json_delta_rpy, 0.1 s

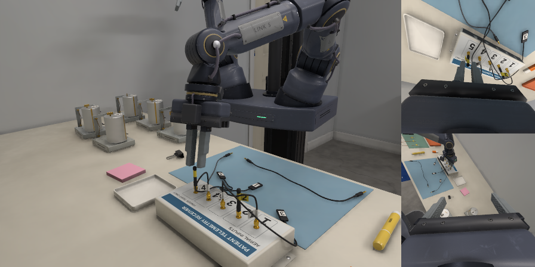R 388 -205 471, 68 43 -59, 71 -58 40, 110. L 688 191 110, 25 5 -97, -19 98 0, 14. Camera 1085 553 346, -72 -62 -32, -65 76 -4

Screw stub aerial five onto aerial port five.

{"left": {"position": {"x": 1.0, "y": 0.3, "z": -0.7}, "rotation": {"roll": 0.0, "pitch": 0.1, "yaw": 10.5}}}
